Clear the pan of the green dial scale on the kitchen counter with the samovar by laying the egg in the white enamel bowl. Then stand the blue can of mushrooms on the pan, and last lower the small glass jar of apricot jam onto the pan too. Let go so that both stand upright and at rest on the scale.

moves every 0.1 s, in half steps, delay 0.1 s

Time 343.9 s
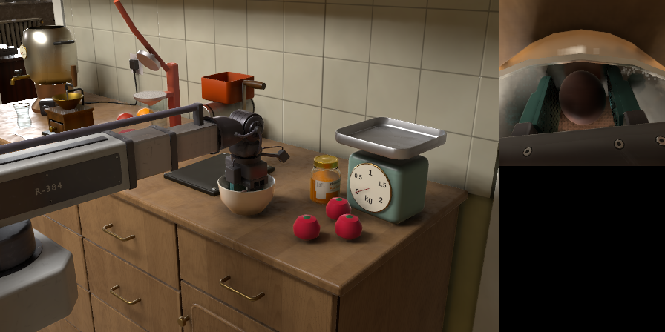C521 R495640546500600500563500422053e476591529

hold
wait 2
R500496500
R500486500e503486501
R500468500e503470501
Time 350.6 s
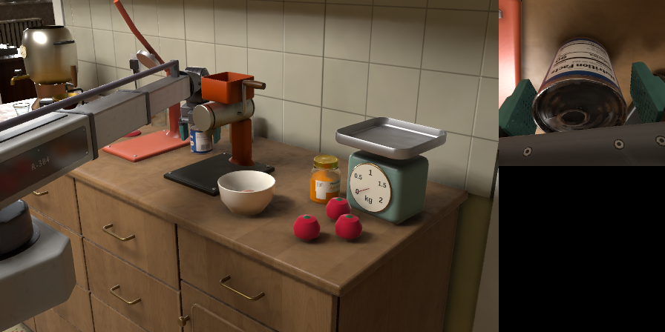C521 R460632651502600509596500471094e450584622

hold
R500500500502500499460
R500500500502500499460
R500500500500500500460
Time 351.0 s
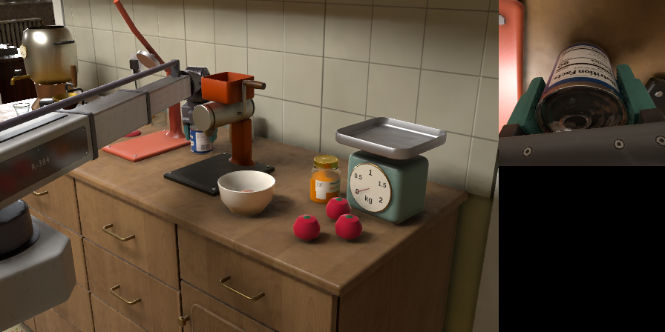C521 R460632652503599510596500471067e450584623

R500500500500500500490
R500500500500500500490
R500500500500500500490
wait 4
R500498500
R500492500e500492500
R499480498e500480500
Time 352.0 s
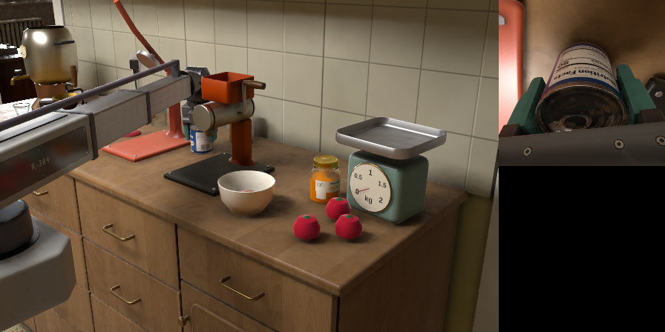C521 R460632652503599510596500471067e450583623

R499466498e500468500
R500454500e500458500
R500444500e500452500
R500436500e499450498
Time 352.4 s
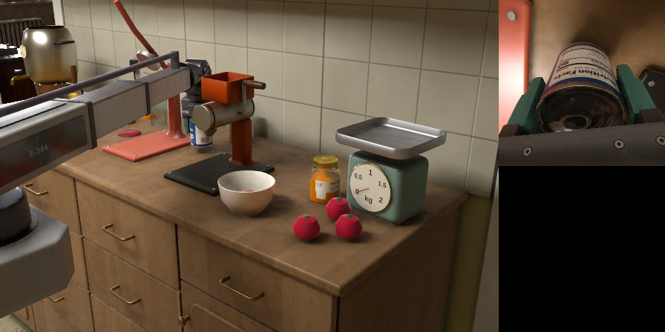C521 R460626652503599510596500471067e450578623

R499434498e499452496
R500436500e499452498
R500436500e499452498
R500436500e500452500
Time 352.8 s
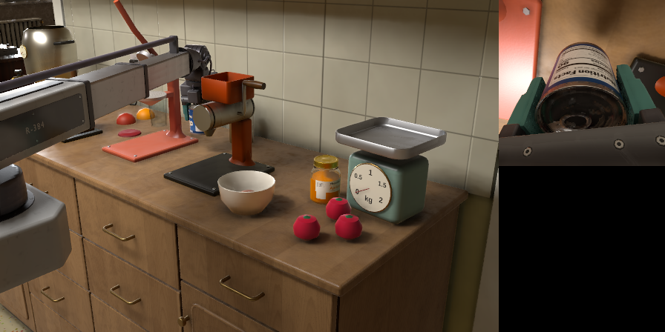C521 R460614652503599510596500471067e450566623

R499436498e499452498
R499436498e500452500
R500434500e500452500
R500436500e500452500
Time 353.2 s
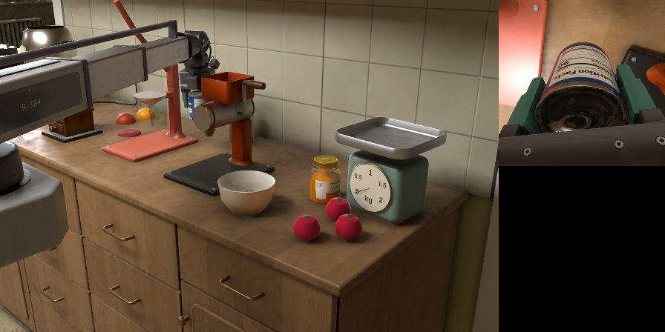C521 R460604652503599510596500471067e450556623

R500436500e500452500
R499436498e500452500
R500436500e498452501
R500436500e498452501
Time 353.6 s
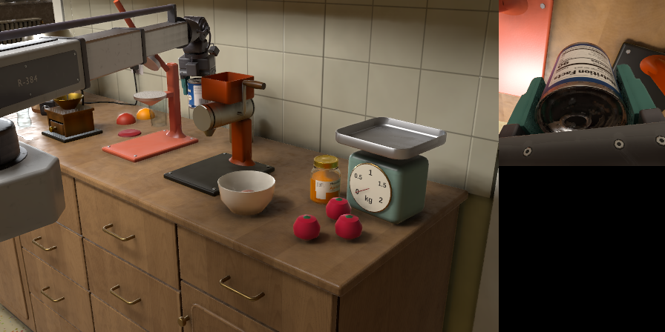C521 R460594652503599510596500471067e450546623

R500436500e500452500
R499436498e499452498
R499438498e500452500
R500446500e501452502
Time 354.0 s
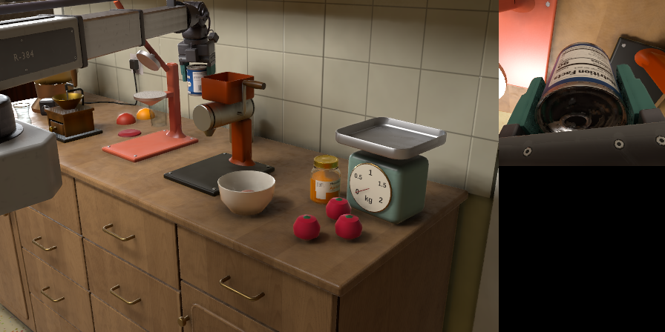C521 R460584652503599510596500471067e450536623

R500456500e499458503
R500472500e499474503
hold
R500498500
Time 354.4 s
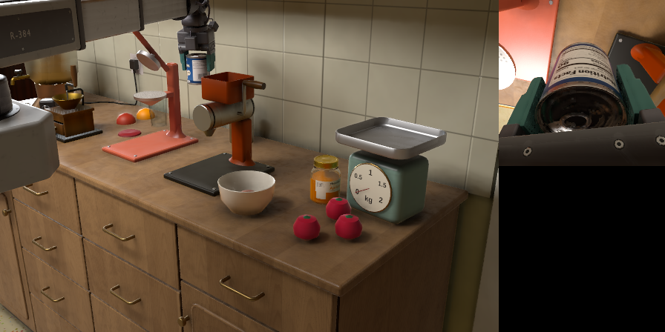C521 R460578652503599510596500471067e450530623

hold
hold
R504500499
R520500497500504500500
R544500493500506500500
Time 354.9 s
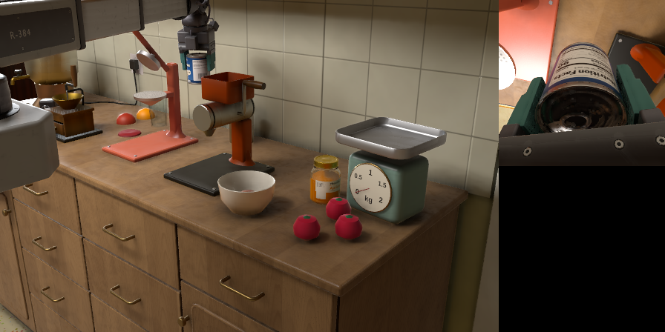C521 R461578652503599510596500470067e451529623

R576500487500510500500
R599500479500514500500
R607500474500518500500
R610500469499518498500
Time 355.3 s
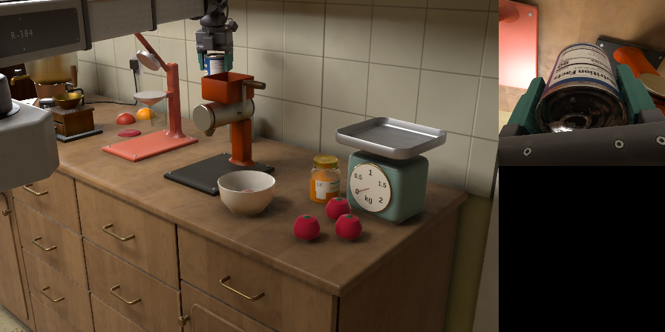C521 R479578648503600509592501462067e467529621

R605500462499516498500
R603500455500516500500
R598500446500518500500
R594500441500518500500
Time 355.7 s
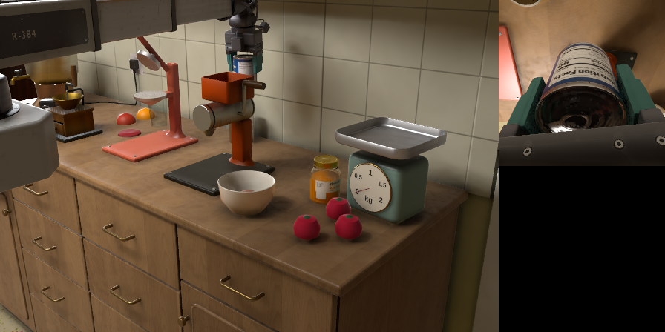C521 R499578640504600509587500451067e484529614

R591500433500516500500
R587500426500516500500
R581500422499516498500
R576500419499518498500
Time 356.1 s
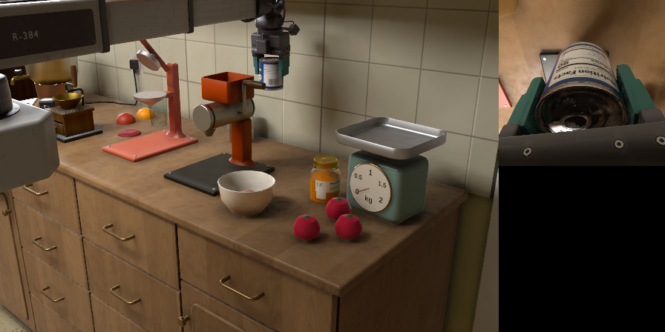C521 R517578625505600508581500442067e499529601

R573500416500516500500
R572500412500516500500
R571500411500516500500
R569500411499518498500
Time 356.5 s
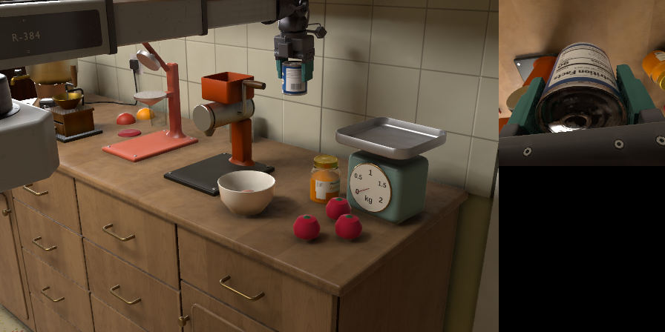C521 R530578611506600508575500434067e509529590

R569500411500518500500
R567500412500516500500
R569500409500516500500
R567500410499516498500
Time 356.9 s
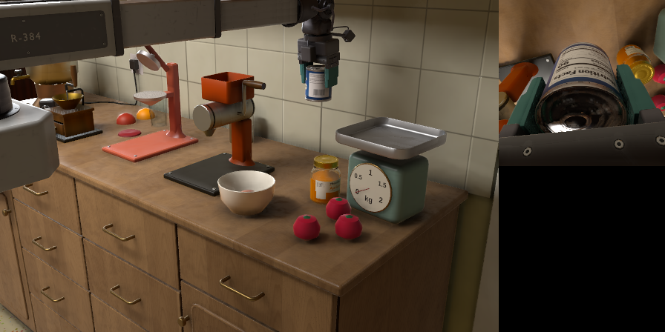C521 R544578593507600507567500426067e520529575

R569500411499518498500
R569500411500518500500
R570500413500516500500
R570500413500516500500
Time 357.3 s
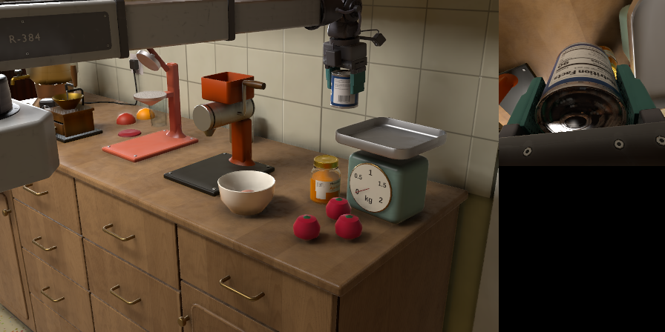C521 R559578573508599506556500417067e535529556

R570500413500516500500
R570500413500518500500
R572500412500518500500
R573500416499516498500
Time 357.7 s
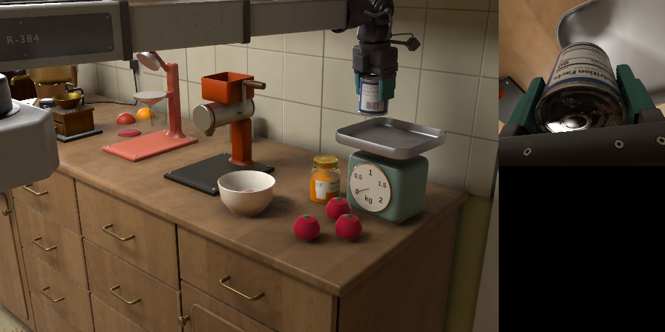C521 R573578556508600505546501411067e547529541

R569500422499514498500
R560500433500514500500
R544500449500510500500
R528500465498506501500
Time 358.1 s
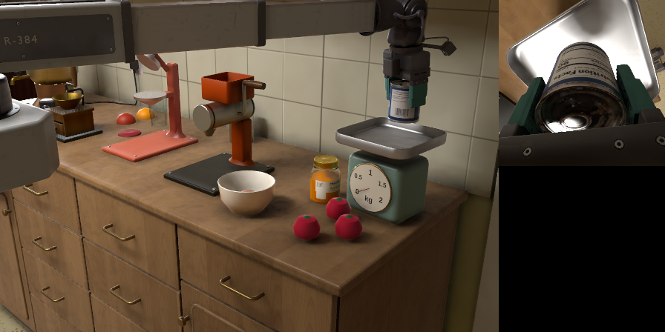C521 R586578542509599504538501407067e558529530

R513500483
R504500494500502500500
hold
hold
hold
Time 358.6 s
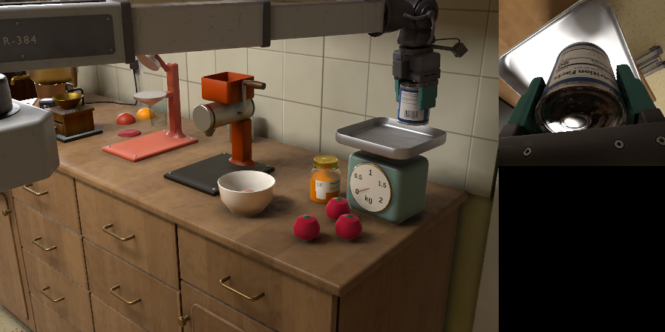C521 R587578540509600504537500407067e560529528

R500510500e498512501
R500526500e498528501
R500544500e500542500
R500552500e500548500
R500550500e498550501
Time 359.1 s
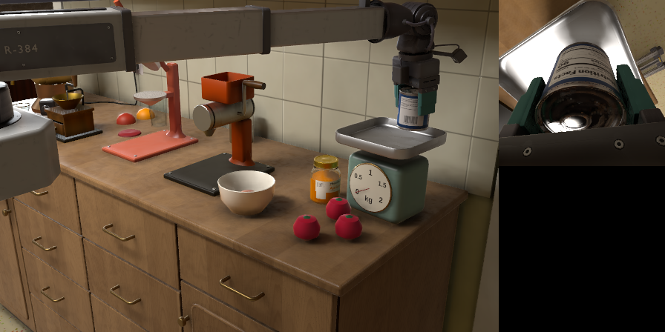C521 R587582540509600504537500407067e560534528

R498538501e498542501
R498520501e498522501
Re498506501
hold
